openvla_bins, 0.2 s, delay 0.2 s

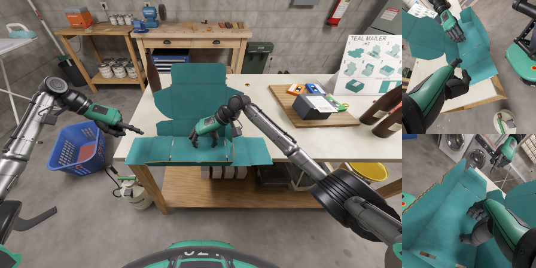R 15 43 593, 0 67 74, -100 -3 2, 51, tips 16 14 125, 22 80 126, 4 80 125, -13 80 121, -28 82 109. L -319 10 560, -8 68 73, -98 7 -17, 0, tips 32 -83 88, 27 -143 97, 6 -40 64, -10 -38 59, -21 -37 54. Base. Head 0 45. Camera 1385, 0 -67 -74

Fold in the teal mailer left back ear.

128 128 128 128 128 128 127 128 129 128 128 128 128 128 128 128 128 128 128 128 128 128 129 115 153 128 117 116 0 128 128 128 128 128 128 128 128 128 128 128 128 128 128 128 128 128 128 128 128
